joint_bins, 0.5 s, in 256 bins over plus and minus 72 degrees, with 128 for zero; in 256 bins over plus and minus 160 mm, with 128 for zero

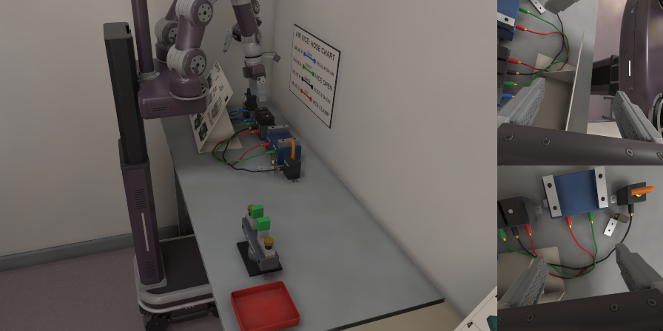R joints -28 15 20 122 -25 22 -129, 350 -75 271, 12 -12 -99, 0 -99 12, 94. L joints 14 35 -10 119 -154 -75 -114, 328 160 364, -44 -54 -72, -87 6 49, 94. Torso joints 891. Base. Camera -149 -1528 897, 26 81 -53, 96 -30 2

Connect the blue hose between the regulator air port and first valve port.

128 128 128 128 128 128 128 254 130 131 134 134 128 142 120 189 128 128 128 128
